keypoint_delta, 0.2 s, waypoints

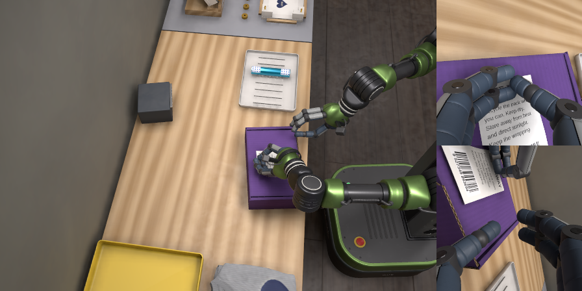R 209 1047 637, -91 37 -18, -41 -90 18, 18, tips 0 -18 145, 12 17 147, -12 17 147. L 95 1088 556, -56 71 44, 26 -35 90, 0, tips 0 9 144, 12 -3 146, -12 2 143. Base. Camera 1186, -3 87 49, 100 3 0

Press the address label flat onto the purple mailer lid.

R494496510503507498498501505t500498500i500502500m500502500 L505492502501500500500500500t500500500i500500499m500493503 B500500500
